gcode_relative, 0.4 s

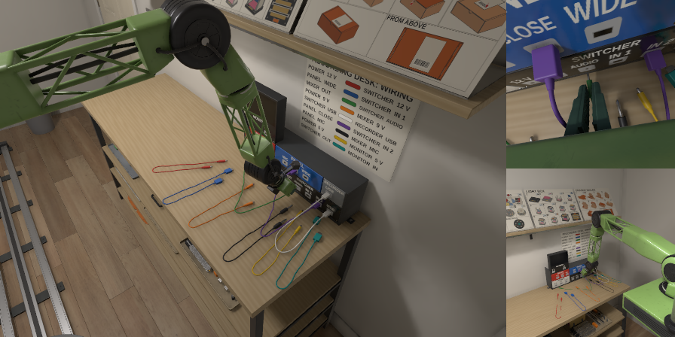R 1058 -53 852, 60 7 -79, 12 -99 0, 7. Base. Camera 483 -692 1676, 41 65 -65, 85 -53 1

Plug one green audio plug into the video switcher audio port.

G91 G1 X16.2 Y1.7 Z-0.8 A0.0 B0.0 C-0.3 S0.0
